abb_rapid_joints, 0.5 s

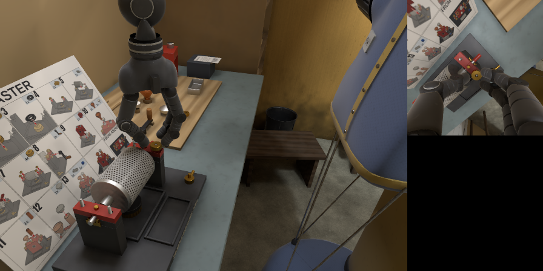R joints 127 -2 -119 108 -50 27 -16, 607 190 957, 0 -1 -100, -81 -59 0, 21, tips 0 -23 177, 15 21 178, -15 21 179. Torso joints 605. Camera 420 673 1293, 13 -83 -55, -98 -18 3
MoveAbsJ [127.4,-2.2,-119.2,108.2,-50.3,26.5,-16.4], vmax, fine, tool0;
g_MoveTo 21.1;
Set_thumb [0.0,-22.7,176.8];
Set_index [15.2,20.9,178.2];
Set_middle [-15.2,20.8,178.6];
Set_torso [605.1];

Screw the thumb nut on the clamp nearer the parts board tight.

MoveAbsJ [133.0,-5.4,-125.5,109.2,-40.2,28.7,-71.4], vmax, fine, tool0;
Set_thumb [0.0,-22.3,176.6];
Set_index [15.2,21.7,178.2];
Set_middle [-15.2,21.0,178.2];
